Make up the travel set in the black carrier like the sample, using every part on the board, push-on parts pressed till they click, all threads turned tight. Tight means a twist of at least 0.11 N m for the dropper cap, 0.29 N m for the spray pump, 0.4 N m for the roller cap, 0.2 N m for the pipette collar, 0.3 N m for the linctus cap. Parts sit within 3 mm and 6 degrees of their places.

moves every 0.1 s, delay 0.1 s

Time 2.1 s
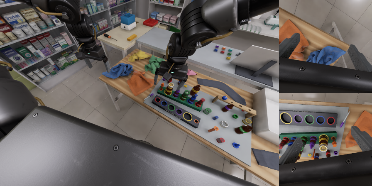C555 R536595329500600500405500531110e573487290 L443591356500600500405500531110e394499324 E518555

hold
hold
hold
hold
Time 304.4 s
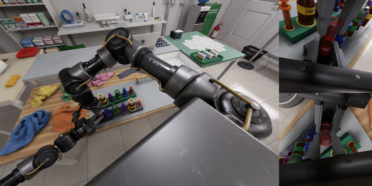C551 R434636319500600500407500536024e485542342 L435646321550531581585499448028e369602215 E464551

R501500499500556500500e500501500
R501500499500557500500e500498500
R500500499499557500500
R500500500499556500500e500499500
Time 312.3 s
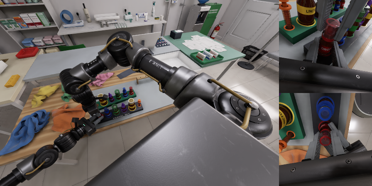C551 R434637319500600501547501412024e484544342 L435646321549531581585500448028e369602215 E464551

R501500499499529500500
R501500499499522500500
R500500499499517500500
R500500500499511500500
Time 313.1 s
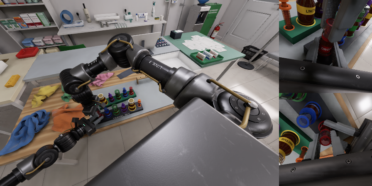C551 R434638319500600501495501400024e485545342 L435646321550531581585500448028e369602215 E464551

R500500499499501500512 L500500500500499500510
hold
hold
hold
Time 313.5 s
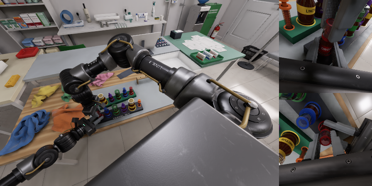C551 R434638319500600500494500400035e485545342 L435646321549531581585500448038e369602215 E464551

R501500501500500500500
hold
R500494500e499490498
R500483500e500476497
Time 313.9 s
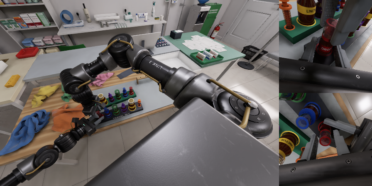C551 R434638319500600500494500400036e485545342 L435646321549531581586500448038e369602215 E464551

R500472500500500500524e502468497 L500499500
R500464500
R500460500 L498498496
R500460500e506466496 L493496488
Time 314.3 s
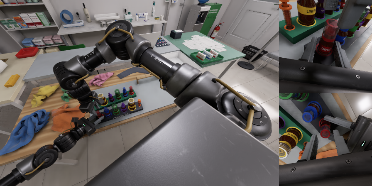C551 R434627319500600500494500400040e485534341 L435646321549531581586500448038e369602215 E464551

R500463500500500500500e506464494 L488492481
R500470499e505474495 L486489477
R500480500e504484497 L486486476
L485482476
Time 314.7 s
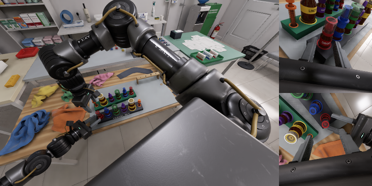C551 R434613319500600500494500400060e488522340 L431643315549531581586500448038e365599208 E464551

R500498501 L485479476
L485478476
L487480478
L488482481
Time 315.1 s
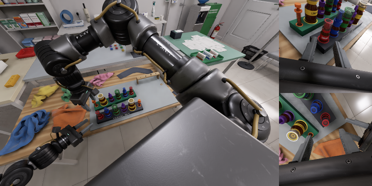C551 R434610319500600500494500400060e488520339 L424634303549531581586500449038e360589194 E464551

L492488487
hold
L500499499
hold
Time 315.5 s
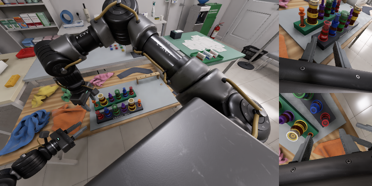C551 R434610319500600500494500400060e488520339 L421630299549531581586500448038e359586190 E464551

hold
hold
hold
hold
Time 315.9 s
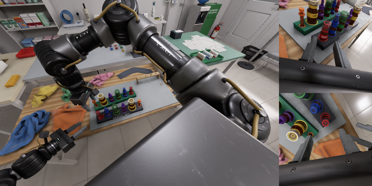C551 R434610319500600500494500400060e488520339 L421630299549531581586500448038e359586190 E464551

hold
hold
hold
hold
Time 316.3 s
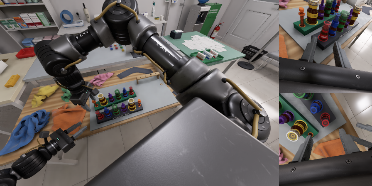C551 R434610319500600500494500400060e488520339 L421630299549531581586500448038e359586190 E464551

done
